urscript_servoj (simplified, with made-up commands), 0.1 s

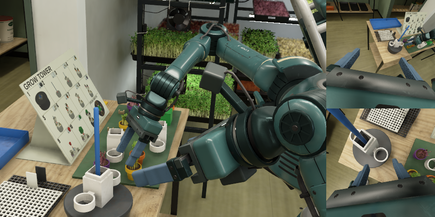R joints 112 58 -115 124 -107 57 49, 467 -192 170, 46 19 -87, 38 -93 0, 64. L joints 57 74 -3 123 -73 85 9, 384 271 439, 63 -54 -56, -66 -75 0, 110. Torso joints 395. Base. Camera 424 759 737, -5 -91 -41, -100 3 4
right: servoj([1.9520, 1.0166, -2.0134, 2.1644, -1.8602, 0.9927, 0.8575])
right: rq_move(108)
left: servoj([0.9934, 1.2845, -0.0452, 2.1406, -1.2788, 1.4872, 0.1582])
left: rq_move(0)
set_torso([0.395])
set_base([0.000, 0.000, 0.0000])

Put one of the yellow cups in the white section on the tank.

right: servoj([1.9530, 1.0584, -2.0141, 2.0972, -1.6634, 0.9871, 0.4746])
